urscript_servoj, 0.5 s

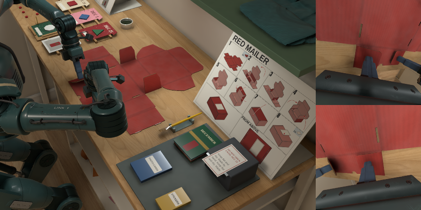R joints 102 45 -109 122 -84 57 -104, 374 -85 20, 2 34 -94, -3 -94 -34, 0. L joints 98 43 -101 118 -80 62 -110, 381 70 36, -2 -37 -93, -3 -93 37, 0. Torso joints 266. Base. Camera 16 -1075 965, 39 61 -68, 84 -54 0
servoj([1.7753, 0.7861, -1.8937, 2.1373, -1.4698, 0.9997, -1.8140]) # right
rq_move(255) # right
servoj([1.7029, 0.7581, -1.7656, 2.0676, -1.3963, 1.0773, -1.9228]) # left
rq_move(255) # left
set_torso([0.266])
set_base([0.000, 0.000, 0.0000])

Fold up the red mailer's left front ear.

servoj([1.7625, 0.7817, -1.9013, 2.1308, -1.4766, 0.9910, -1.8201]) # right
servoj([1.6929, 0.6984, -1.8130, 2.0481, -1.4494, 1.0538, -1.8775]) # left
rq_move(254) # left
set_torso([0.265])
set_base([0.000, 0.000, -0.0002])
